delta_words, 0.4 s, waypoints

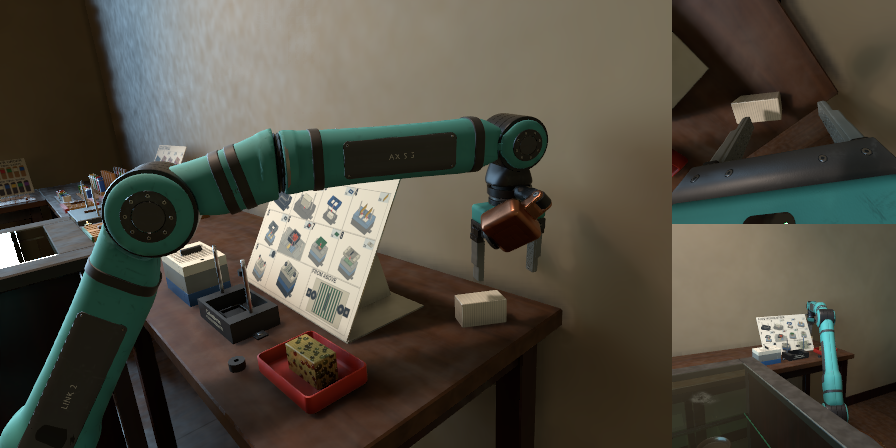R 269 315 724, -1 100 6, 98 0 19, 91. Camera 407, -3 27 96, 100 10 0

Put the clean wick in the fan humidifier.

R left 10 up 7 near 1 tipnear 1 cw 2
